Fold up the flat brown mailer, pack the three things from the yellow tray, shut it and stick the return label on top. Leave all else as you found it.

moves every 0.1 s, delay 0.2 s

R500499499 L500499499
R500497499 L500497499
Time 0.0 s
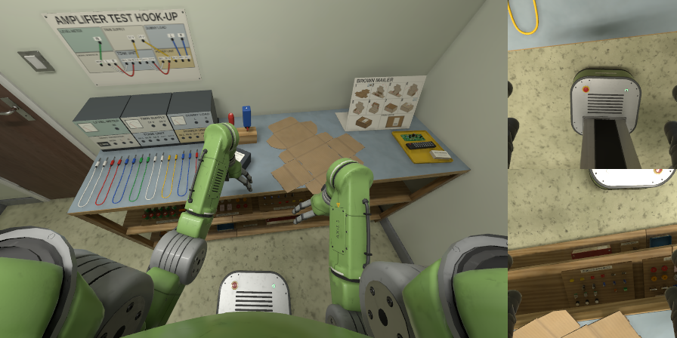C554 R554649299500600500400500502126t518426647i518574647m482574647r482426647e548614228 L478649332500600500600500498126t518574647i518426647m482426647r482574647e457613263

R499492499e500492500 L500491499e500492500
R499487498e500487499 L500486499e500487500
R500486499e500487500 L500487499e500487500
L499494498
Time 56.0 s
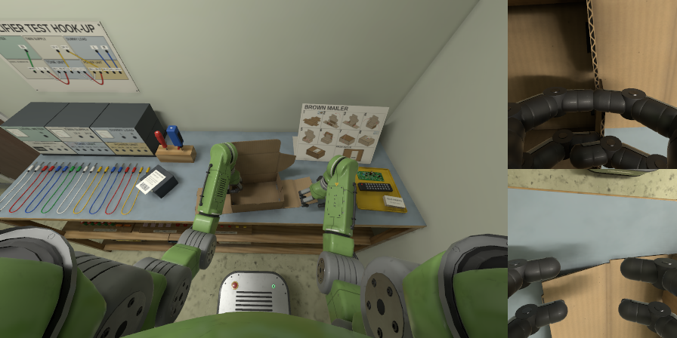C554 R564679329485599498401485493045t519469633i518529630m482529630r482471630e553629254 L474680345500600501400500498000t519505629i518496630m482500628r482492614e457640272

R505504545501499502500 Lt500480486r500496505
R503502530
hold
R499499501501500500500 Li500530474m500520480
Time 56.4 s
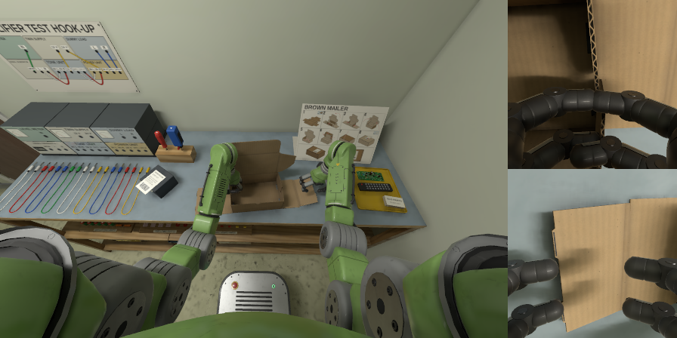C554 R567681347481598497402481491047t519468630i518531631m482532631r482468631e558625273 L474680344500600501400500498000t518505630i518496630m482500628r482492614e457640272

Lt500480484
Lm500521480r500496504
hold
Lt501480485
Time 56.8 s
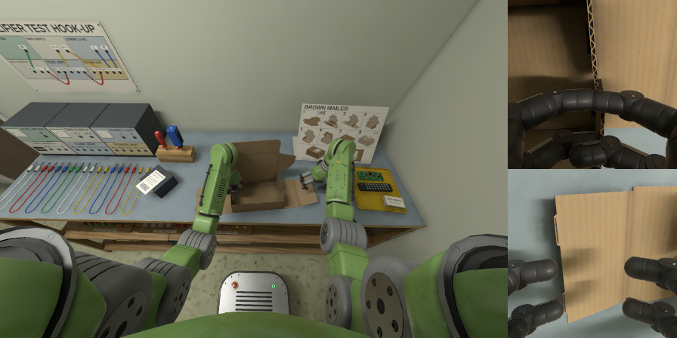C554 R567681349481598498402481491047t519468630i518531631m482532631r482468631e559624276 L474680344500600501400500498000t518504630i518495631m482500628r482492614e457640272

R499500501
R498501502 Lt501481485i500530475m500520480
Lt500480485i500531474
hold
hold
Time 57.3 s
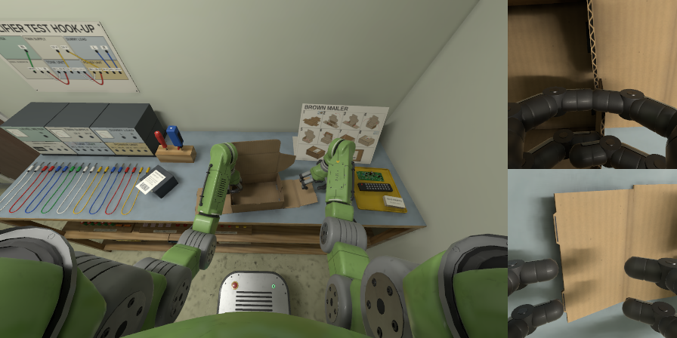C554 R567681349481598498402481491047t519468630i518531631m482532631r482468631e559625276 L474680344500600501400500498000t519504630i518495631m482500629r482492615e457640272

R502507500 Lm500521479
R505517500 Lt500480484
R507531500
R507537501
R500528500
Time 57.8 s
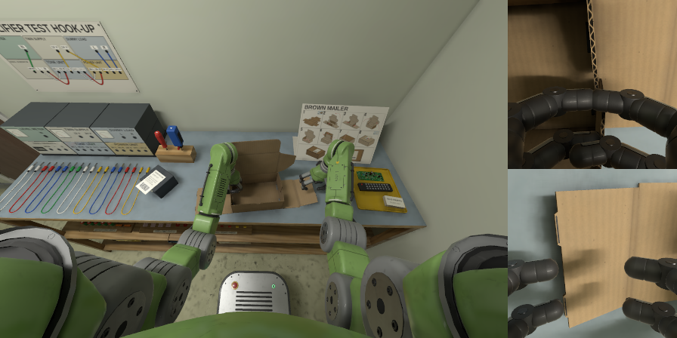C554 R568684349481598498402481491047t519468630i518532631m482532631r482468631e559626276 L474680345500600501400500498000t519504630i518495631m482500629r482492615e457640272

R492511499
R483501498
R478496497
R479481497500500503500
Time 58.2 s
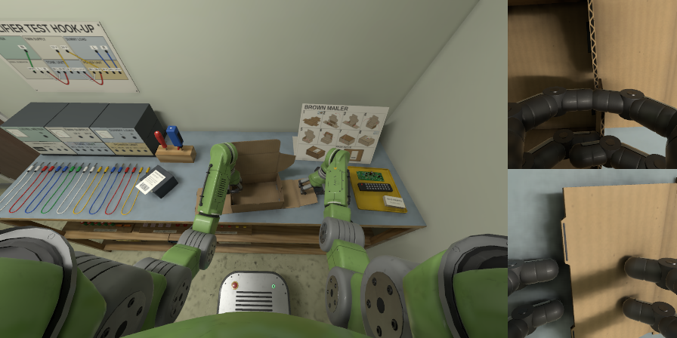C554 R568695349481598498402481491047t519468630i518532631m482532631r482468631e559629277 L474680344500600501400500498000t519504630i518495631m482500629r482492615e457640272

R481465498500500506500
R481454499500500505500
R478453498499500503500
R477461498
